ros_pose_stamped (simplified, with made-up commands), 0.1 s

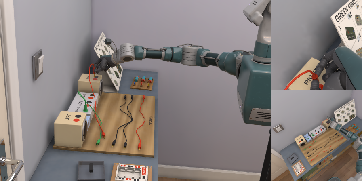R 774 -379 154, 63 24 -73, 36 -93 1, 2, tips 18 33 107, 20 55 109, 6 45 63, -10 43 55, -22 42 50. Base. Camera 379 1306 776, 10 -92 -38, -99 -13 6
pose: {position: {x: 0.7742, y: -0.3789, z: 0.1545}, orientation: {x: -0.915, y: -0.174, z: -0.359, w: 0.063}}
gripper: {position: 0.0019}
thumb: {thumb_x: 0.0184, thumb_y: 0.0329, thumb_z: 0.1073}
index: {index_x: 0.0196, index_y: 0.0548, index_z: 0.1091}
middle: {middle_x: 0.0064, middle_y: 0.0447, middle_z: 0.0628}
ring: {ring_x: -0.0101, ring_y: 0.0435, ring_z: 0.0555}
little: {little_x: -0.0219, little_y: 0.0419, little_z: 0.0505}
base: {forward: 0.0000, left: 0.0000, turn_left: 0.000}

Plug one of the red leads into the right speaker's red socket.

pose: {position: {x: 0.7704, y: -0.3791, z: 0.1500}, orientation: {x: -0.915, y: -0.174, z: -0.359, w: 0.063}}
gripper: {position: 0.0000}
thumb: {thumb_x: 0.0180, thumb_y: 0.0369, thumb_z: 0.1043}
index: {index_x: 0.0205, index_y: 0.0468, index_z: 0.1042}
middle: {middle_x: 0.0064, middle_y: 0.0440, middle_z: 0.0634}
ring: {ring_x: -0.0104, ring_y: 0.0430, ring_z: 0.0556}
little: {little_x: -0.0213, little_y: 0.0412, little_z: 0.0510}
base: {forward: 0.0000, left: -0.0002, turn_left: 0.000}
